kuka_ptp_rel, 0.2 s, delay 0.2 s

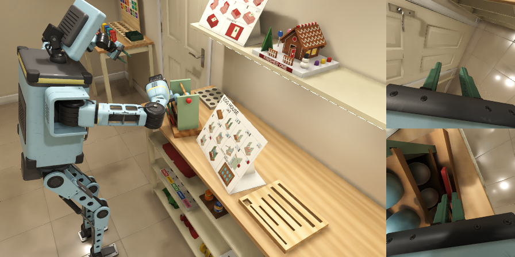R joints 92 20 -80 87 60 -93 -6, 555 -88 98, 26 -9 -96, -91 31 -28, 7. L joints 119 80 -97 118 62 -64 -39, 522 427 250, 69 8 -72, -71 -7 -70, 38. Torso joints 478. Base. Camera -95 -1359 999, 44 69 -58, 85 -53 1

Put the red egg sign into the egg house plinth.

R: PTP_REL {A1 0.04, A2 0.13, A3 -1.93, A4 1.20, A5 -3.79, A6 1.46, A7 1.90}
L: PTP_REL {A1 -0.03, A2 -0.05, A3 -0.02, A4 -0.11, A5 0.01, A6 0.06, A7 -0.04}
